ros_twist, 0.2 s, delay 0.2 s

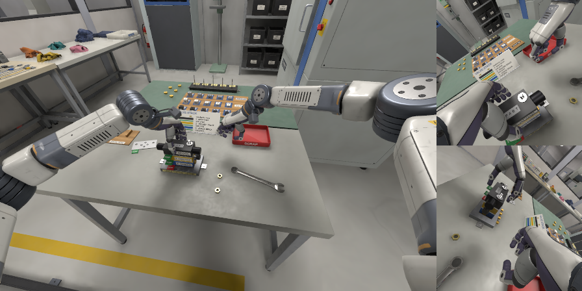R 644 -76 94, -1 0 -100, 36 93 0, 16, tips 17 25 107, 17 69 108, 6 44 74, -10 40 66, -22 39 60. L 593 126 120, -12 -14 -98, -96 28 7, 70, tips 15 -4 125, 21 -90 126, 4 -90 125, -12 -90 122, -27 -91 109. Base. Head -2 43. Camera 133 -4 534, 73 -3 -68, -4 -100 0

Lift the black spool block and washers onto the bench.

right_twist: {linear: {x: 0.000, y: 0.000, z: 0.000}, angular: {x: 0.00, y: 0.00, z: 0.00}}
right_gripper: {position: 0.016}
right_thumb: {thumb_x: 0.000, thumb_y: 0.000, thumb_z: 0.000}
right_index: {index_x: 0.000, index_y: 0.000, index_z: 0.000}
right_middle: {middle_x: 0.000, middle_y: 0.000, middle_z: 0.000}
right_ring: {ring_x: 0.000, ring_y: 0.000, ring_z: 0.000}
right_little: {little_x: 0.000, little_y: 0.000, little_z: 0.000}
left_twist: {linear: {x: 0.000, y: -0.001, z: -0.019}, angular: {x: -0.02, y: 0.00, z: 0.00}}
left_gripper: {position: 0.063}
left_thumb: {thumb_x: 0.000, thumb_y: 0.006, thumb_z: 0.000}
left_index: {index_x: 0.000, index_y: 0.000, index_z: 0.000}
left_middle: {middle_x: 0.000, middle_y: 0.005, middle_z: 0.000}
left_ring: {ring_x: 0.000, ring_y: 0.008, ring_z: 0.000}
left_little: {little_x: -0.001, little_y: 0.009, little_z: 0.003}
cmd_vel: {linear: {x: 0.000, y: 0.000}, angular: {z: 0.00}}
head: {pan: 0.00, tilt: 0.00}
